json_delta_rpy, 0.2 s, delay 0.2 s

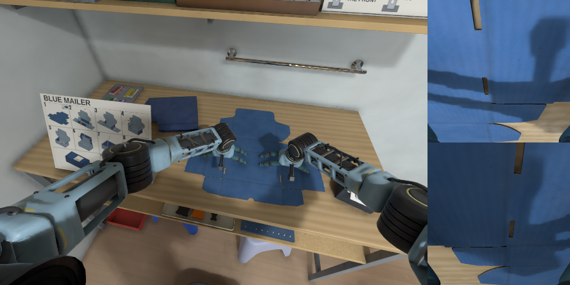R 639 -156 836, 34 3 -94, -6 100 0, 112, tips 18 -93 115, 19 91 116, -19 92 115, -19 -92 115. L 622 94 836, 34 2 -94, -7 100 0, 112, tips 18 92 115, 19 -92 115, -19 -92 115, -19 92 115. Base. Camera 130 18 1495, 64 16 -75, 24 -97 0

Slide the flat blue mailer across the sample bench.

{"right": {"position": {"x": -22.3, "y": 7.9, "z": -1.4}, "rotation": {"roll": 0.1, "pitch": 0.0, "yaw": -0.2}, "index": {"index_x": 0.0, "index_y": 3.1, "index_z": -3.0}}, "left": {"position": {"x": -20.0, "y": 7.2, "z": -1.0}, "rotation": {"roll": -0.3, "pitch": -0.1, "yaw": -0.5}, "thumb": {"thumb_x": -0.5, "thumb_y": 2.4, "thumb_z": -1.6}}}
